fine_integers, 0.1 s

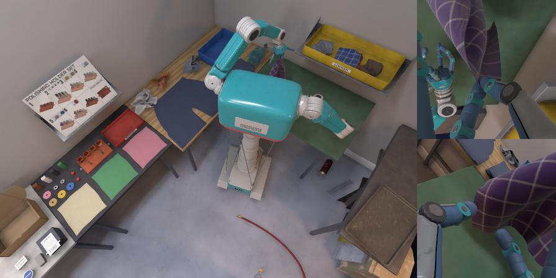R 333 -155 951, 7 97 -25, 100 -7 0, 31, tips 0 -22 123, 96 0 109, 0 22 123, -96 0 109. L 436 -46 1205, 21 -24 -95, 75 66 0, 0, tips 0 1 124, 83 0 119, 0 -7 127, -85 0 117. Base. Camera -792 -85 2350, 40 22 -89, 35 -93 -8
33314,-15453,95138,-14519,-13515,-11275,3076,0,-2216,12294,9624,0,10858,0,2200,12311,-9592,0,10862,43638,-4631,120503,11746,25886,-1919,0,0,106,12394,8346,0,11856,0,-670,12709,-8509,0,11748,0,0,0

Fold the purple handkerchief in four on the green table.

33405,-15245,95147,-14415,-13424,-11362,3066,0,-2261,12259,9616,0,10832,0,2195,12290,-9600,0,10850,43722,-4627,120571,12179,25606,-1804,0,0,-1511,11335,8445,0,11820,0,2069,10952,-8505,0,11762,5,0,-4
